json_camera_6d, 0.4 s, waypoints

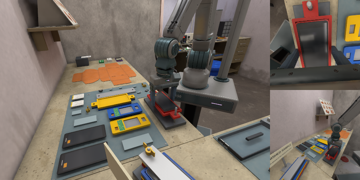R 123 46 575, 4 88 47, -95 18 -25, 84. Base. Camera 371, -4 -88 -47
{"arm": {"position": [0.123, 0.046, 0.575], "rotation": [0.308, 0.438, -0.845, -0.950, 0.181, -0.253], "gripper": 0.084}, "base": [0.000, 0.000, 0.000]}

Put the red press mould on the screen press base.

{"arm": {"position": [0.124, 0.068, 0.587], "rotation": [0.308, 0.437, -0.845, -0.951, 0.180, -0.253], "gripper": 0.065}, "base": [0.000, 0.000, 0.000]}
